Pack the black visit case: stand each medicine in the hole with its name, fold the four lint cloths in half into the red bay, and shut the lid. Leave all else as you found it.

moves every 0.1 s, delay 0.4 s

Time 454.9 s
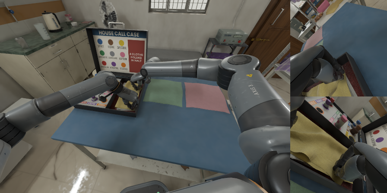C546 R487623390505599510405502531000t515544623i524551625m506552624r486543557e569548321 L480622349501600507400501508000t516459624i524450625m506453624r486458557e398570284 E489546

R500500508
R501501508
R501501508
R500500508
R500500508
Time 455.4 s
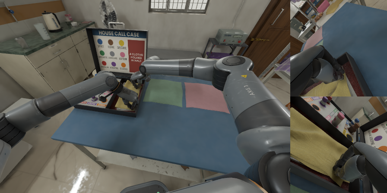C546 R487623394505599510405502530000t515544623i524551625m506552624r486543557e566549321 L480622349501600507400501508000t516459624i524450625m506453624r486458557e398570284 E489546

R500500507
R500500507
R500500506
R500500504
R500500502
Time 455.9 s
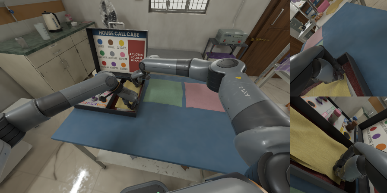C546 R487623398505599509405502531000t515544623i524551625m506552624r486543557e563551322 L480622349501600507400501508000t516459624i524450625m506453624r486458557e398570284 E489546

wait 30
L500501500
R500497500 L500500500
R500492500 L500499499
R500487500 L500498499
R500485499 L499497499
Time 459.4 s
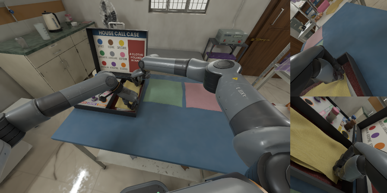C546 R487623401505599510405502531000t515544623i524551625m506552624r486543557e561552322 L480622349501600507400501508000t516459624i524450625m506453624r486458557e398570284 E489546

R502485497502500500500 L499496500
R504485495503500500500t503512496i499491497m500496498e513486497 L499495500t503482494i499509497m500506497r500499500
R504485495504500501500t502505498i500497498m500499499r500501498e514486497 L499495499t502487496i499507497m500504498e498495500
R504486495504500502500t501500499i500499499m500501500r500500499e514489497 L499496499
R503490496503500501500t501500500i500500499m500501501r500499503 L499497500
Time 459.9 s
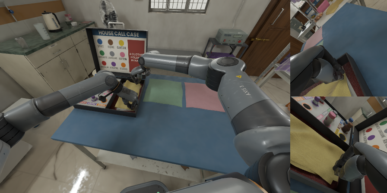C546 R487617400505599510405501531000t515544623i524551625m506552624r486543557e562550322 L479621349501600507400500508000t516459624i524450625m506453624r486458557e398570283 E489546

R502494498t501502499r500498505
R501497499t501504499m500499500 L500499500
Rt501503499m500499500r500499503
Rm500499499
Ri500502500
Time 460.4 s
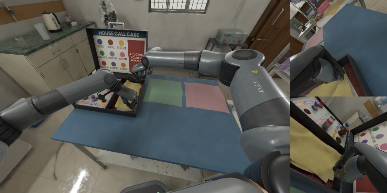C546 R489610398503599517405498531000t515541623i524550625m506553624r487542558e569544320 L479619349501600507400500508000t516459625i524450625m506453624r486457557e397568284 E489546

Ri500502500
R500500500501500501500i500502500
Ri500502500
R501500500500500500500i500502500 Lt502489496i500505498m500502498r500501501
Ri500502500 Lt501497498i500496501m500496500r500502504
Ri500502500 Lt501506499i501491501m500488500r500503508
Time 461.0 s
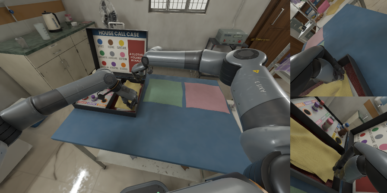C546 R489610398503599517405498531000t514541623i524550625m506553624r487541562e569543320 L479619349501600507400500508000t516459625i524450625m506453624r486457557e397568283 E489546

Ri500502500 Lt501508499i501488501m500486501r500501507
R500500499 Lt501508499i501487500m500488500r500500506
Li501492498m500495500r500500503
R500500500t501503498 Lt500502500i500496499m500496501
Ri500503500 Lm500496502
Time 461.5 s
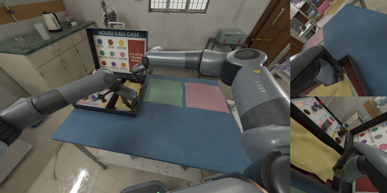C546 R489610398503598517405497531000t514541623i524550625m506553624r487541562e570543320 L479619349501600507400500508000t516463624i524447626m506445624r487460562e397568283 E489546

Ri500503500 Li500501500
Ri500503500m500499500 Li500501500m500496501
Rt501503499i500503500 Lm500495501
Ri500503500
Ri500503500
R502497498i500503500 L501498499m500495502
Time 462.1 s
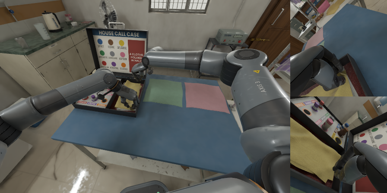C546 R489610398503598517405497531000t514541622i524550625m506552624r487541562e570543320 L479619349501600507400500508014t517469623i525438625m506440624r487460566e397568283 E489546

R505493496i500503500 L502493499
R509489495i500503500 L502488498m500495502
R512486493i500503500 L501484498
R513484491i500503500 L501482497m500501499
R513483491i500503500 L501483496m500503499
R513484491i500503500 L501484494501500500500m500504499
R515485491i500503500 L503484493
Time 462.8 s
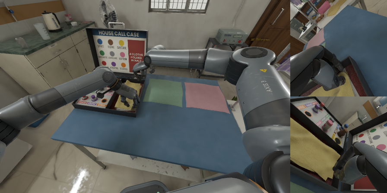C546 R492606396503598517405497531000t514540622i524550625m506552624r487541562e573542319 L479616348501600506400500508016t517469623i525438625m506435626r487460566e396567283 E489546

R517488491i500503500 L504484492501500500500
R518491492i500503500e515492490 L504484492
R520494492t501502499i500503500e515493490 L503484492501500499500
R520495492i500503500e516495489 L503484492
R518497493 L503487493501500500500
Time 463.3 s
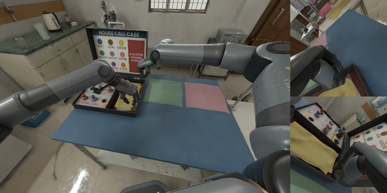C546 R500598391503598518405497531000t514540622i524550625m506552624r487541562e582537314 L480606345501600508400500508014t517469623i525438625m506438625r487460566e395564283 E489546

R513498495t501503499i500503500 L502491495
R507498497 L501495497
R502499499
Ri500503500 L500499500
hold
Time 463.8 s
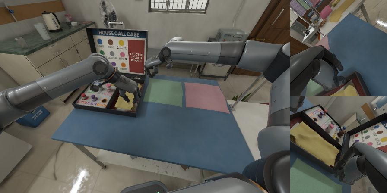C546 R510595387503598518405497531000t514540622i524550625m506552624r487541562e591534309 L482598341501599510400501509014t517469623i525438625m506438625r487460566e393560282 E489546

hold
R505502505500499500500t501500500i501507501m500502500 L507501504500501500500t500505500i501494500m500494500
R510504510501499500500t500489501i502517502m500512501r500500502 L514502508t500511500i501488500m500488500e512500511
R514507514501498500500t500476501i502526502m500520501r500499504 L520503513500502500500t500516500i502484500m500484500e517499515
R517508517501498500500t501474500i502525500m500522500r500499505 L524503515e522500518
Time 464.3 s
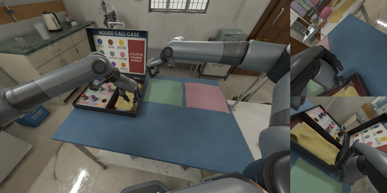C546 R511595387503598517405497531000t514540622i524549625m506552624r487541562e592533307 L482597341502599510400501508014t517469623i525438625m506438625r487460566e392560281 E489546

R518507518502498500500t501482500i501515500m500516500 L526503515500502500500e524500518
R517507518502498500500t501492500i501508499 L526503515500502499500
R517507518502498500500t501498500i500503498 L526503516500502499500
R517508518502498500500 L525503516500502500500
R518508518t501501500i500500499 L525505515500502500500
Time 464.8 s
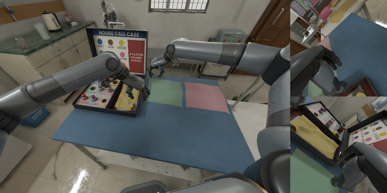C546 R518598393502598519404497528041t515517623i526576627m506573625r487540566e591536308 L492598347502600510401501511045t517484624i526422625m506422625r487460566e400560288 E489546

R518508518502498500500 L525506515500502500500
R517509517502498500500 L524509515500502500500
R515511517502498499500t500501501i500499500 L523512514500502499500
R514515516502498499500 L521516513501502499500
R512517514 L519519512
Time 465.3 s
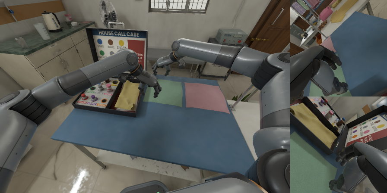C546 R527602403501598522403495524050t516513623i527580625m506579625r487540567e590542311 L506601355503600508401501516048t517485624i526421625m506421625r487460566e416560296 E489546

R511520512501500500500e489510507 L518521511501501500500
R509520511501500501500 L518521511
R508521510501499500500 L518522511501501500500
R508522509501499500500 L517521511
R506518507 L513516508
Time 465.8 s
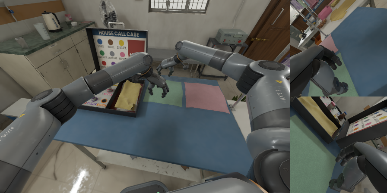C546 R535610412500597525402495520049t517514624i526579625m506579625r487540567e585549314 L518610362503600508402502519048t517485624i526421625m506421625r487460566e432563301 E489546

R504511505501500500500 L508510505
R501504502 L503504502
hold
L500499500500501500500
L500500500
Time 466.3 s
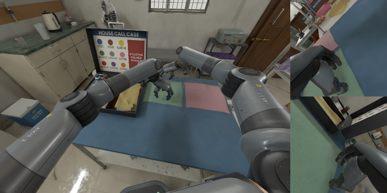C546 R539621417499597526402494519049t517514624i526579625m506579625r487540567e577556317 L526621367503600508402502520048t517485624i526421625m506421625r487460566e449565300 E489546

hold
R500499500 L499499499
R500493499499504500500 L496492496500499500500
R500485498498508500500 L493485492e476495503
R501478497497511501500 L489478488499499501500
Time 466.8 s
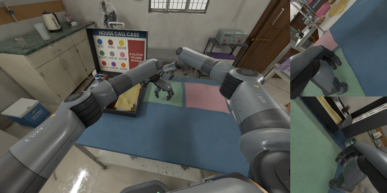C546 R539622417499596527402494519049t517514624i526579625m506579625r487540567e576557318 L527621368503600508402502521048t517485624i526421625m506421625r487460566e452565300 E489546

R501475496496514502500 L486474485499498501500
R502479496495514503500 L484474483499498501500
R501485497495513505500e508485496 L482478481499498501500
R502491499494512506500 L479482480498498500500
R502493500493512507500 L477487478498498500500
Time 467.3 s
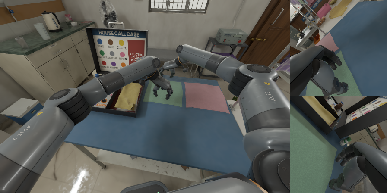C546 R540614416502597523406494533048t517514624i526579625m506579625r487540567e581553316 L524613364502600508402501519048t517485624i526421625m506421625r487460566e443563301 E489546

R502494500492512508500 L476490477498498500500
R502494499493511509500 L475492477498497500500e466498488
R503495499493511508500 L475493477e468497487
R503495499493511508500 L475494477498498500500e469497485
R502495499493511508500 L475494477498498500500
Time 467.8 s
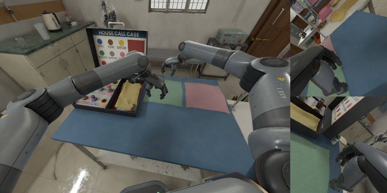C546 R541608415496599511418490556048t517514624i526579625m506579625r487540567e585546314 L512603353501600507401500515048t517485624i526421625m506421625r487460566e423561299 E489546

R502495499493512508500 L475494477498498501500
R502495498493512508500 L475494477498498501500
R503495498493511508500 L475493477498498500500
R503495498493511508500 L475493477498497500500
R503495499493511508500 L474494477
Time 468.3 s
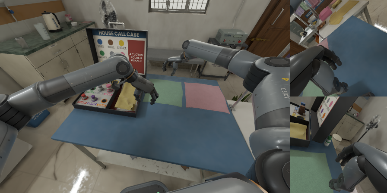C546 R542605414481598500434487574048t517514624i526579625m506579625r487540567e587546313 L498599340501600505401500511048t517485624i526421625m506421625r487460566e405560291 E489546

R503495499493511508500 L475494477499498500500
R502496498493512508500 L475494477498498500500e479490475
R502496498493512508500 L475493477498498501500
R503495498493511508500 L475493477499498501500
R503496497492511509500 L475494477498497500500
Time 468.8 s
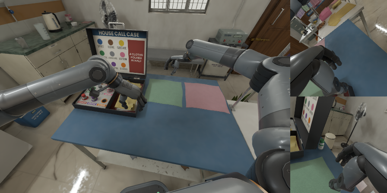C546 R543602413465593493453489588048t517514624i526579625m506579625r487540567e590544311 L484596327500600503400500506048t517485624i526421625m506421625r487460566e390558279 E489546

R503496498493511508500 L476494479
R502497499495508506500 L482495484499499500500
R501498499497505504500 L488496489499499500500
R501500499498503502500 L494498495
L499500499
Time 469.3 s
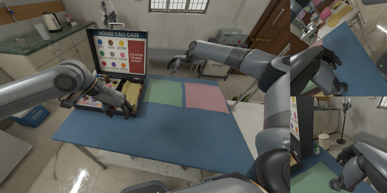C546 R544600412448585490475497597048t517514624i526579625m506579625r487540567e593543308 L470593315500600501400500501048t517485624i526421625m506421625r487460566e378554263 E489546

hold
hold
R500499500
hold
R501500500
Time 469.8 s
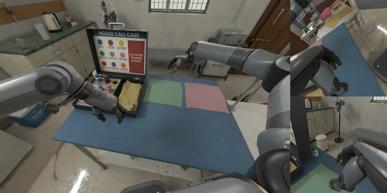C546 R544599412443582490483500598048t517514624i526579625m506579625r487540567e595542307 L465592310500600500400500500048t517485624i526421625m506421625r487460566e374551255 E489546

R502500500 B500500502
R502500499 L499500500 B500500503
R503500499 L498500499500499500500 B500500506
R504500498500501500500 L497500498 B500500508
R505500498e501495498 L496500498500499500500 B500500510
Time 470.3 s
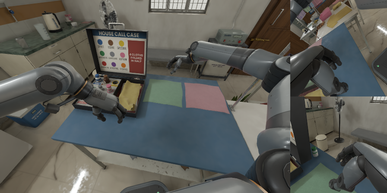C546 R544599412443582490482500598048t517514624i526579625m506579625r487540567e595542307 L465592311500600500400500500048t517485624i526421625m506421625r487460566e375551255 E489546

R508499498500501499500e502495497 B501500510
R512498497500502500500 L498500499500499500500 B501500512
R514500496500502500500 B500500513
R515501495500502500500 L498500499 B500500515
R517499495500503500500 L498499498 B500500516
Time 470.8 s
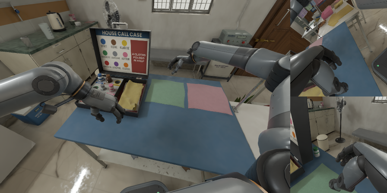C546 R546599411443582490483500599048t517514624i526579625m506579625r487540567e596541306 L464591310500600500400500499048t517485624i526421625m506421625r487460566e374550254 E489546

R518499495500503500500 L498500499500499500500 B501500517
R520500493500503500500 L498500499 B501500518
R522500493500503500500 L498500499 B500500520
R524500492500503500500 L498500499 B500500521
R524499490500504500500 L498500499500499500500 B501500521
